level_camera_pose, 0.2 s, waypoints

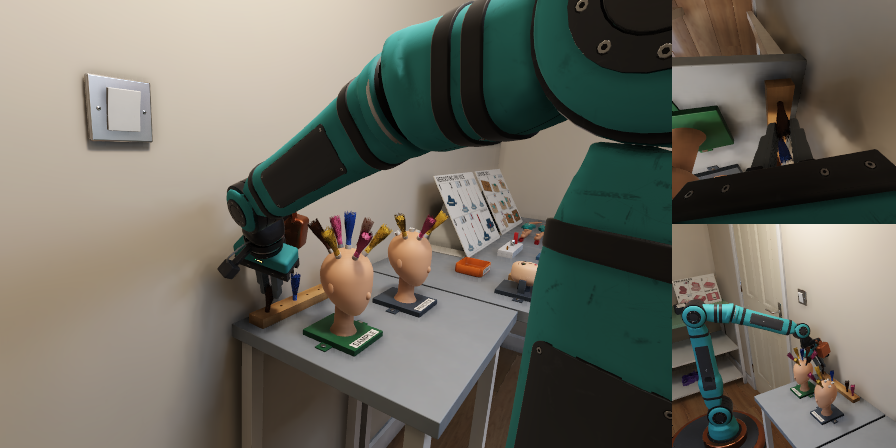R -114 298 736, 2 87 49, -92 -17 34, 17. Camera 368, 1 21 98, 100 -5 0
R471574434502587549408483534017

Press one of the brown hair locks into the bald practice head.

R471569433502587549408483535000
